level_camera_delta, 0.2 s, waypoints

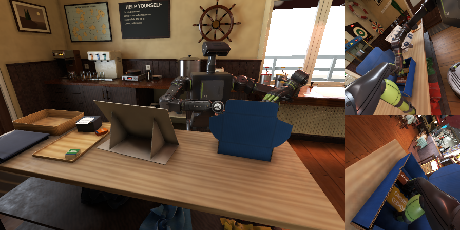R 332 493 837, -7 96 -26, 95 -1 -30, 54, tips 15 11 125, 21 80 126, 3 80 125, -12 78 122, -28 90 109. L 545 329 944, -20 98 -5, 95 20 23, 96, tips 15 12 123, 21 -106 124, 4 -107 125, -13 -107 121, -28 -104 102. Base. Camera 518, 0 36 93, 100 1 0

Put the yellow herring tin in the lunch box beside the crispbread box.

R499503501501500501513t500494500i500507500m500508500r500510500l500503499 L500500500500500500500t500500500i500500500m500500500r500500500l500500500 B500500500
